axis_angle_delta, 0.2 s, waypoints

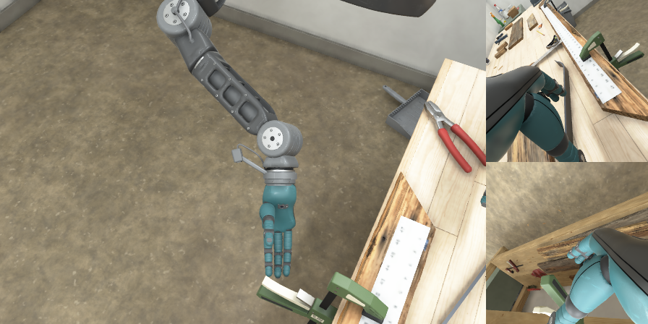R 668 86 805, 91 40 6, 1 11 -99, 96, tips 15 -12 123, 21 106 124, 4 106 125, -13 107 122. L 485 365 1037, 0 0 -100, -100 0 0, 96, tips 15 12 123, 21 -106 124, 4 -106 125, -13 -107 122. Camera 1029 220 1630, -52 -28 -81, -47 88 0

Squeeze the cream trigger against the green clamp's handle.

right position: 0.0 0.0 0.0; rotation: -0.61 0.62 0.50 0.3; thumb: 0.0 0.0 0.0
left position: 0.0 0.0 0.0
